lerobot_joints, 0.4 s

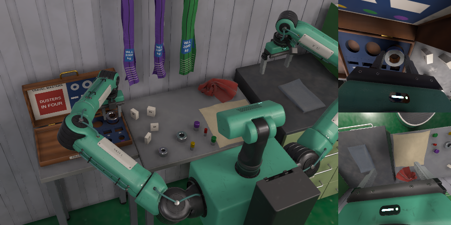R joints 152 60 -116 104 -54 111 -137, 442 -363 320, 0 0 -100, -1 100 0, 110. L joints 116 36 -122 81 113 -78 32, 683 272 52, 0 0 -100, -7 -100 0, 56. Torso joints 457. Base. Camera -528 555 1282, 65 -30 -70, -40 -92 3
{"right_j1.pos": 151.7, "right_j2.pos": 59.7, "right_j3.pos": -115.5, "right_j4.pos": 103.6, "right_j5.pos": -54.4, "right_j6.pos": 111.5, "right_j7.pos": -136.7, "right_grip.pos": 100, "left_j1.pos": 115.7, "left_j2.pos": 36.1, "left_j3.pos": -122.3, "left_j4.pos": 80.7, "left_j5.pos": 113.1, "left_j6.pos": -78.2, "left_j7.pos": 32.2, "left_grip.pos": 51, "t1.pos": 457.0, "forward.pos": 0.0, "left.pos": 0.0, "turn_left.pos": 0.0}

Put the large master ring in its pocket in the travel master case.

{"right_j1.pos": 151.7, "right_j2.pos": 59.7, "right_j3.pos": -115.5, "right_j4.pos": 103.6, "right_j5.pos": -54.4, "right_j6.pos": 111.5, "right_j7.pos": -136.7, "right_grip.pos": 100, "left_j1.pos": 115.7, "left_j2.pos": 35.9, "left_j3.pos": -122.3, "left_j4.pos": 80.6, "left_j5.pos": 113.2, "left_j6.pos": -78.2, "left_j7.pos": 32.3, "left_grip.pos": 41, "t1.pos": 457.1, "forward.pos": 0.0, "left.pos": 0.2, "turn_left.pos": 0.0}
